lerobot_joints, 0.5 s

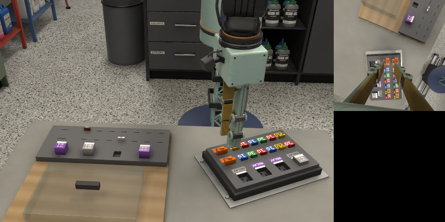R joints 5 62 72 1 46 -110, 990 -88 117, 0 1 -100, -97 -24 0, 40. Torso joints 285. Base. Camera 1729 -198 659, -84 -5 -55, -6 100 0
{"j1.pos": 5.4, "j2.pos": 61.9, "j3.pos": 72.1, "j4.pos": 0.7, "j5.pos": 46.0, "j6.pos": -109.8, "grip.pos": 23, "t1.pos": 284.7, "forward.pos": 0.0, "left.pos": 0.0, "turn_left.pos": 0.0}

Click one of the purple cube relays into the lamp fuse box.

{"j1.pos": 12.8, "j2.pos": 63.1, "j3.pos": 69.2, "j4.pos": 0.2, "j5.pos": 47.5, "j6.pos": -106.8, "grip.pos": 23, "t1.pos": 284.7, "forward.pos": 0.1, "left.pos": 0.0, "turn_left.pos": 0.0}
